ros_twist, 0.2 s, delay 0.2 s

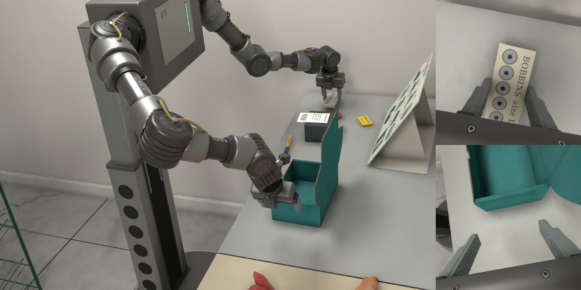R 492 -217 124, 1 50 -87, 100 -2 0, 90. L 449 666 33, 1 22 -97, 100 -6 0, 51. Base. Camera 890 -1364 1031, -39 78 -49, 92 38 -12

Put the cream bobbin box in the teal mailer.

right_twist: {linear: {x: 0.000, y: 0.000, z: 0.000}, angular: {x: 0.00, y: 0.00, z: 0.00}}
right_gripper: {position: 0.090}
left_twist: {linear: {x: -0.001, y: -0.021, z: 0.055}, angular: {x: 0.00, y: 0.00, z: 0.00}}
left_gripper: {position: 0.047}
cmd_vel: {linear: {x: 0.000, y: 0.000}, angular: {z: 0.00}}
